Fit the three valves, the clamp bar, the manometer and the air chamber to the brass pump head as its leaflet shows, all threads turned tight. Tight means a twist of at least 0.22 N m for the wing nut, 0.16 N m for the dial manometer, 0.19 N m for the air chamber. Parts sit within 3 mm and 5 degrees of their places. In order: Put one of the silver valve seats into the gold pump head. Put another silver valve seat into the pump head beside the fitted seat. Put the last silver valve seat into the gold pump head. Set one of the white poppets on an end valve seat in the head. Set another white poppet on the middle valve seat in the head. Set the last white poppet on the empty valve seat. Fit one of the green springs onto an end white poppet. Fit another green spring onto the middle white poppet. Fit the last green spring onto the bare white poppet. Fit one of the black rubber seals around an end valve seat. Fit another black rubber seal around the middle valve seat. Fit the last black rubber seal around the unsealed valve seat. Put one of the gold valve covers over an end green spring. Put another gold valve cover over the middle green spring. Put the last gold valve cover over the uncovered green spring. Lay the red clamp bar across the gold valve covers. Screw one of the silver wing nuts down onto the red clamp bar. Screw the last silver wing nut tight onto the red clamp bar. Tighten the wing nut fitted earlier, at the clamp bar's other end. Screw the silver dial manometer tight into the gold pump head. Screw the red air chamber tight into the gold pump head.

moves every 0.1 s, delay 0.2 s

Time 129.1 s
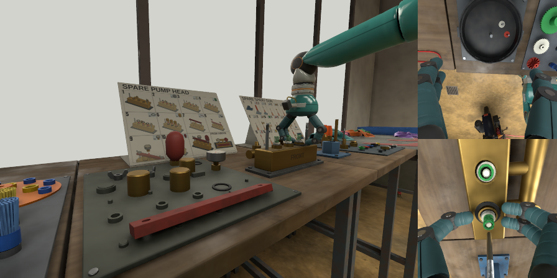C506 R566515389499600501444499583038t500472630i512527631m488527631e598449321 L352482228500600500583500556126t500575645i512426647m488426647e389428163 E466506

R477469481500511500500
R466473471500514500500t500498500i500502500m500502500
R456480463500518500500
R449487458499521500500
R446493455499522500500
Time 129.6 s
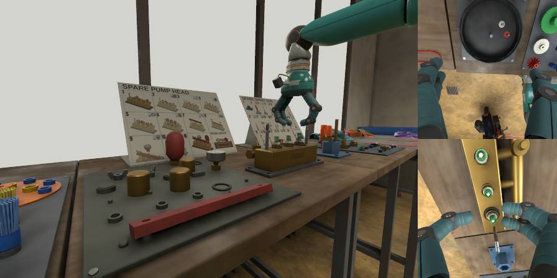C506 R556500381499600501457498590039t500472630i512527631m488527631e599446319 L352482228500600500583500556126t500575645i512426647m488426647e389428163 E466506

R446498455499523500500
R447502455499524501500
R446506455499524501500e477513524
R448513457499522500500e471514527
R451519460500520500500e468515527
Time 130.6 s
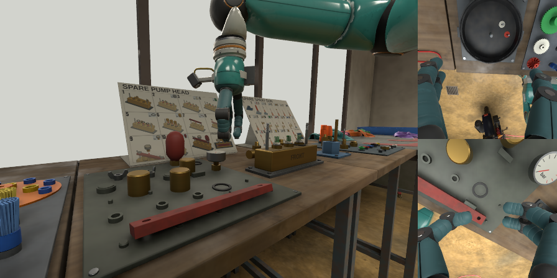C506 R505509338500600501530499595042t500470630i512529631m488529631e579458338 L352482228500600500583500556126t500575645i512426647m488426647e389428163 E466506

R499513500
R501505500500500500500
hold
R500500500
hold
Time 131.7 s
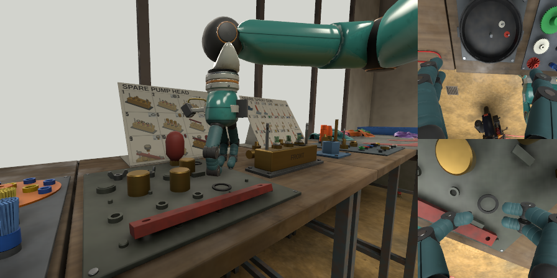C506 R502522336500600501535499594039t500472629i512527631m488527631e577463339 L352482228500600500583500556126t500575645i512426647m488426647e389428163 E466506

R500514499
R500510500
R500507500
hold
hold
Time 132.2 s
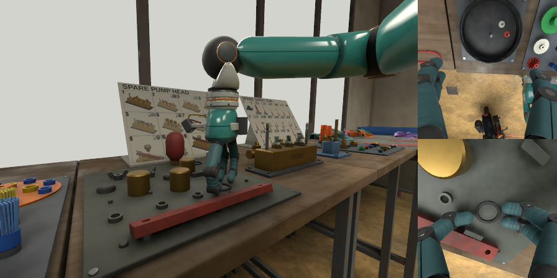C506 R503529336500600501535499594038t500472630i512527631m488527631e577466339 L352482228500600500583500556126t500575645i512426647m488426647e389428163 E466506

Rt500504500i500496500m500496500
Ri500495500m500495500
Rt500504500i500495500m500495500
Rt500501500i500499500m500499500
R500501500t500500499i500499499m500499499
Rt500500499i500499499
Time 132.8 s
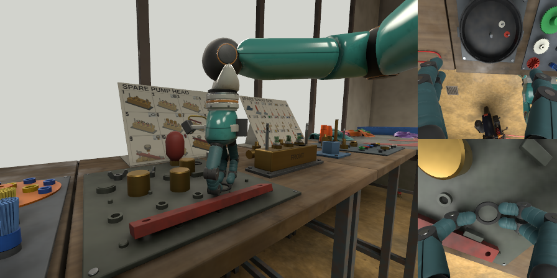C506 R502530336500600501535499594030t500476630i512522631m488523631e577467340 L352482228500600500583500556126t500575645i512426647m488426647e389428163 E466506

Rt500501499m500498499
Rt500501500i500498500
R500501500
Rm500499500
Rt500501500m500499500
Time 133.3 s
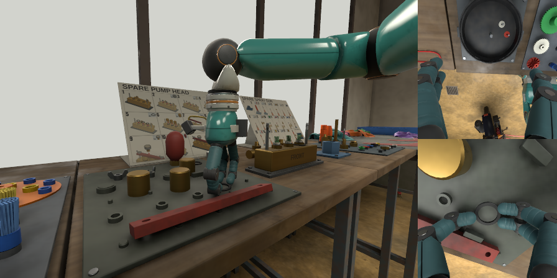C506 R502530336500600501535499594029t500476629i512521630m488522630e577467340 L352482228500600500583500556126t500575645i512426647m488426647e389428163 E466506

Ri500499500
Rm500499500
Rt500502500
Ri500499500m500499500
hold
hold
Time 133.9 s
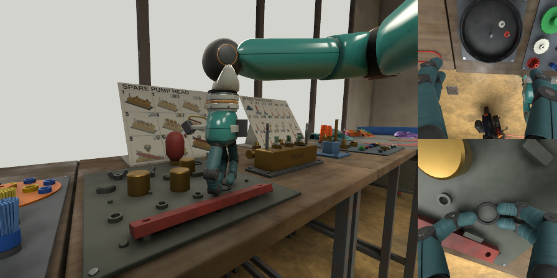C506 R502530336500600501535499594027t500477629i512520630m488521630e577467340 L352482228500600500583500556126t500575645i512426647m488426647e389428163 E466506

R500494501i500499500m500499500
R500485501499499500500
R502473502500496500500
R505464504500492500500
R511457509500488500500
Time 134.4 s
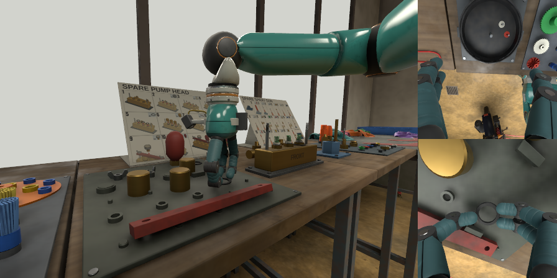C506 R503526337500600500534500594025t500478629i512520630m488520630e578466339 L352482228500600500583500556126t500575645i512426647m488426647e389428163 E466506

R518455516500485500500
R527458524500483500500
R534464530500480499500
R541472536500477499500
R546479540500476500500
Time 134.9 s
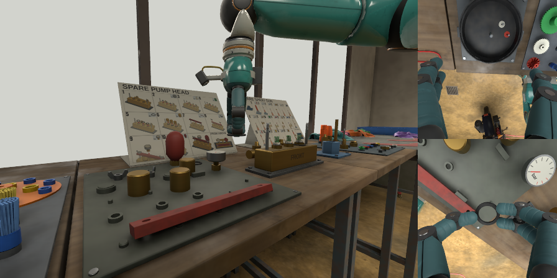C506 R510505343499600501513500599025t500478629i512520630m488520630e585456334 L352482228500600500583500556126t500575645i512426647m488426647e389428163 E466506

R549486543500476500500t500500501
R550491544500475499500
R549497543500477499500
R547503541501479499500i500501501m500501501
R539510534501483499500i500500501m500500501
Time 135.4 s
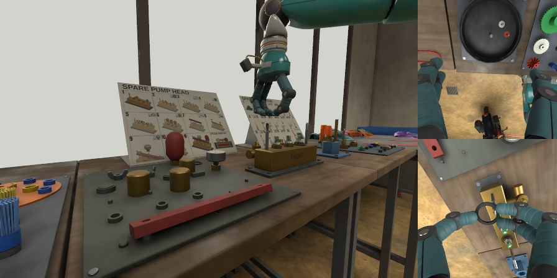C506 R535495365499600500470500595025t500477630i512520630m488520630e596448323 L352482228500600500583500556126t500575645i512426647m488426647e389428163 E466506

R529517526501488500500
R518523516501492500500i500499500
R509525508501495500500
R503520502t500500499
R500512500
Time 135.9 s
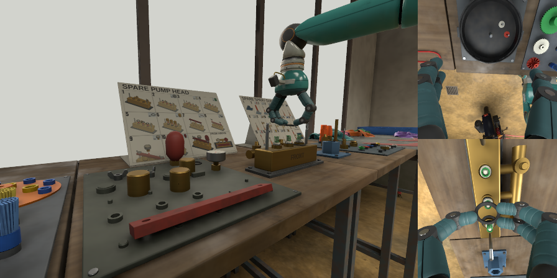C506 R554503381499600500445499583026t500477630i512520631m488520631e598447320 L352482228500600500583500556126t500575645i512426647m488426647e389428163 E466506

R499505500
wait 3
R500500500
R500501500
R500502500
R500504500
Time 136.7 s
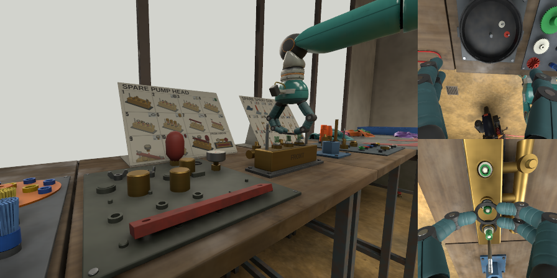C506 R554507382499600501444499583027t500476630i512520631m488521631e599448320 L352482228500600500583500556126t500575645i512426647m488426647e389428163 E466506

R500505500
R500506500
R500506500
R500505500
R500505500
